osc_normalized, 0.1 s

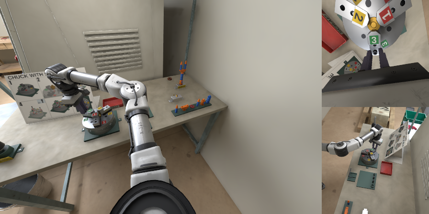R 760 349 122, 0 0 -100, -99 13 0, 20. Base. Camera 252 -14 546, 73 -12 -67, -16 -99 0

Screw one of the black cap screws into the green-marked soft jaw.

[-0.001, -0.003, 0.002, 0.000, -0.001, 0.353, 0.64, 0.000, 0.000, 0.000]
